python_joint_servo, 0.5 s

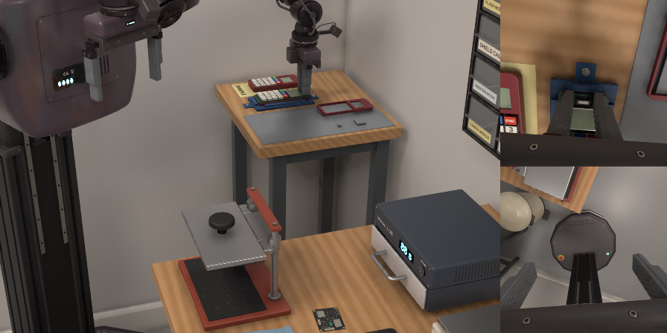R joints 162 22 -111 121 -57 60 -164, 306 -29 357, 0 0 -100, 0 -100 0, 110. L joints 143 67 90 74 44 30 -2, 21 740 30, 0 0 -100, 89 -47 0, 22. Torso joints 696. Base. Camera 1346 -782 880, -62 62 -47, 71 70 -1
right.servo_j([2.823, 0.381, -1.932, 2.116, -0.993, 1.048, -2.865])
right.gripper.move(0.110)
left.servo_j([2.494, 1.172, 1.573, 1.290, 0.768, 0.525, -0.031])
left.gripper.move(0.022)
torso.move(0.696)
base.move(0.000, 0.000, 0.000)

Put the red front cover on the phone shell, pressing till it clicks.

right.servo_j([2.823, 0.379, -1.933, 2.114, -0.993, 1.049, -2.867])
left.servo_j([2.498, 1.090, 1.684, 1.311, 0.666, 0.589, -0.009])
left.gripper.move(0.062)
